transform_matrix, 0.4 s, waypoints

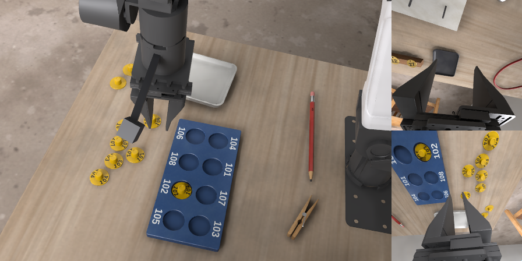R 380 -278 59, 3 -7 -100, 100 7 2, 22. L 399 296 127, 0 -1 -100, 0 100 -1, 75. Camera 279 108 596, 7 -58 -81, -98 -18 4
right matrix: -0.068 0.997 0.029 0.380 0.995 0.070 -0.073 -0.278 -0.075 0.024 -0.997 0.059; gripper: 0.022
left matrix: -1.000 0.002 0.000 0.399 0.002 1.000 -0.012 0.296 -0.001 -0.012 -1.000 0.127; gripper: 0.075

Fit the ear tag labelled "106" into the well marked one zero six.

right matrix: 0.040 0.999 0.003 0.399 0.999 -0.040 -0.013 -0.318 -0.013 0.003 -1.000 0.044
left matrix: -1.000 0.003 0.000 0.399 0.003 1.000 -0.012 0.296 0.000 -0.012 -1.000 0.127
